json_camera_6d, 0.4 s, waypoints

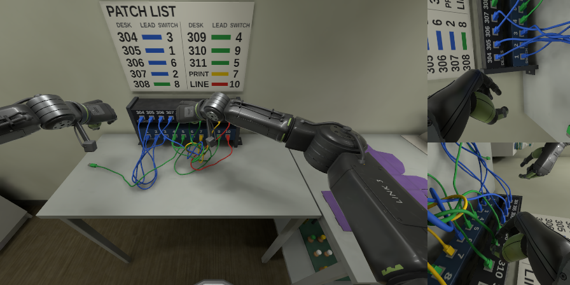R -98 -93 650, -3 -3 100, -100 0 -3, 3, tips 17 35 124, 17 60 125, 7 45 63, -10 43 56, -22 42 51. L -405 -66 586, -55 23 80, -63 52 -58, 16, tips 15 -25 125, 15 -68 125, 6 -44 74, -10 -40 66, -22 -39 60. Base. Head 0 42. Camera 1349, 0 -75 -67
{"right": {"position": [-0.098, -0.093, 0.650], "rotation": [-0.003, 1.000, 0.031, -1.000, -0.002, -0.029], "gripper": 0.003, "thumb": [0.017, 0.035, 0.124], "index": [0.017, 0.060, 0.125], "middle": [0.007, 0.045, 0.063], "ring": [-0.010, 0.043, 0.056], "little": [-0.022, 0.042, 0.051]}, "left": {"position": [-0.405, -0.066, 0.586], "rotation": [0.551, 0.823, 0.138, -0.629, 0.518, -0.579], "gripper": 0.016, "thumb": [0.015, -0.025, 0.125], "index": [0.015, -0.068, 0.125], "middle": [0.006, -0.044, 0.074], "ring": [-0.010, -0.040, 0.066], "little": [-0.022, -0.039, 0.060]}, "base": [0.000, 0.000, 0.000], "head": [0.000, 0.726]}

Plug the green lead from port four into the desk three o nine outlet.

{"right": {"position": [-0.098, -0.087, 0.645], "rotation": [-0.001, 1.000, 0.031, -1.000, -0.001, -0.014], "gripper": 0.004, "thumb": [0.018, 0.034, 0.124], "index": [0.018, 0.061, 0.125], "middle": [0.007, 0.045, 0.062], "ring": [-0.010, 0.044, 0.056], "little": [-0.022, 0.042, 0.051]}, "left": {"position": [-0.405, -0.066, 0.585], "rotation": [0.551, 0.823, 0.139, -0.629, 0.519, -0.579], "gripper": 0.016, "thumb": [0.014, -0.025, 0.125], "index": [0.015, -0.068, 0.125], "middle": [0.006, -0.044, 0.074], "ring": [-0.010, -0.040, 0.066], "little": [-0.021, -0.039, 0.060]}, "base": [0.000, 0.000, 0.000], "head": [0.000, 0.726]}
